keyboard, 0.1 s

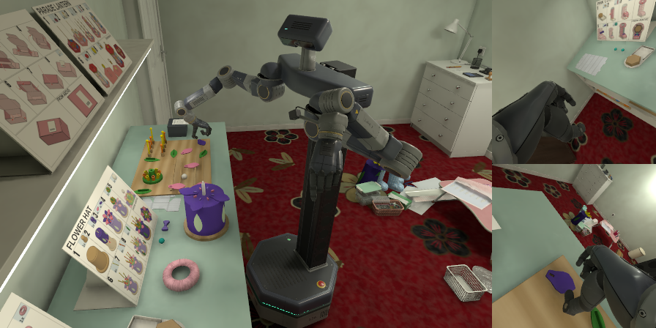R -255 865 1693, 0 100 0, 87 0 49, 34, tips 15 13 111, 15 81 112, 6 43 75, -10 40 66, -21 39 59. L 184 511 697, 0 100 0, 31 0 95, 26, tips 15 -18 125, 15 -75 126, 6 -44 74, -10 -40 66, -22 -39 60. Base. Camera 1730, 0 53 85, 100 0 0

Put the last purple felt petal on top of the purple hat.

R> a2 f10 x1
